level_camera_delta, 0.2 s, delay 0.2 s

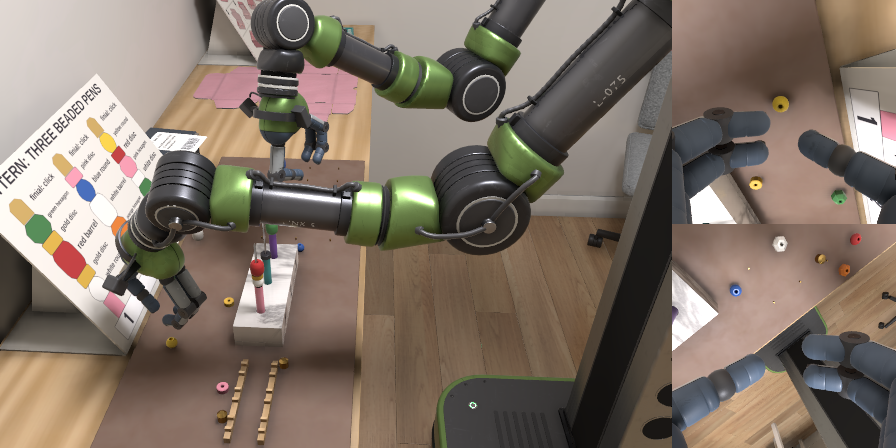R -49 495 871, 28 94 21, 49 -33 81, 24, tips 0 -21 129, 12 20 131, -12 20 131. L -242 595 637, -1 100 1, -89 -1 45, 18, tips 0 18 129, 12 -17 130, -12 -17 130. Base. Camera 666, 0 57 82, 100 0 0

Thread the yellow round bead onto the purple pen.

R559561607475474522501t500501500i500500500m500500500 L500516501500498501499t500500500i500501500m500500500 B500500500
